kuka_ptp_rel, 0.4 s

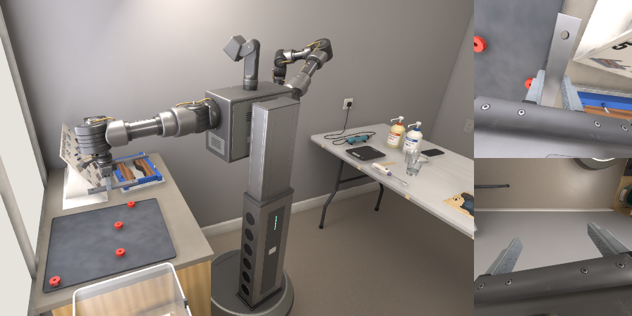R joints -11 122 9 121 -69 24 132, 365 -504 300, 0 0 -100, 0 100 0, 110. L joints 82 89 -93 114 -80 -4 14, 324 566 111, 0 0 -100, 98 -17 0, 27. Torso joints 761. Base. Camera -939 873 869, 69 -57 -45, -62 -78 4

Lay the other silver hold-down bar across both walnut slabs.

R: PTP_REL {A1 0.19, A2 0.11, A3 -0.01, A4 -0.13, A5 -0.12, A6 0.26, A7 -0.14}
L: PTP_REL {A1 9.18, A2 -16.17, A3 -10.08, A4 0.95, A5 0.90, A6 -0.03, A7 18.95}
L: GRIP(0.4)
SET_torso({t1 -1.9})
